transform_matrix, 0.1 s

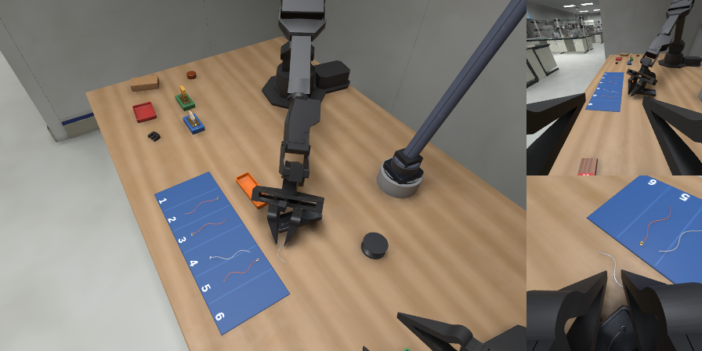R 342 46 17, 35 50 -79, 81 -59 -1, 16. L 335 327 214, 28 -92 -27, -96 -26 -11, 66. Camera 516 382 639, -25 -62 -74, -93 38 -1
right matrix: 0.474 0.806 0.354 0.342 0.636 -0.592 0.495 0.046 0.609 -0.010 -0.793 0.017; gripper: 0.016
left matrix: -0.031 -0.959 0.283 0.335 -0.295 -0.261 -0.919 0.327 0.955 -0.112 -0.275 0.214; gripper: 0.066

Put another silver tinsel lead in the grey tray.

right matrix: 0.474 0.806 0.354 0.343 0.636 -0.592 0.495 0.046 0.609 -0.010 -0.793 0.011
left matrix: -0.031 -0.958 0.284 0.336 -0.296 -0.262 -0.918 0.327 0.955 -0.113 -0.276 0.214
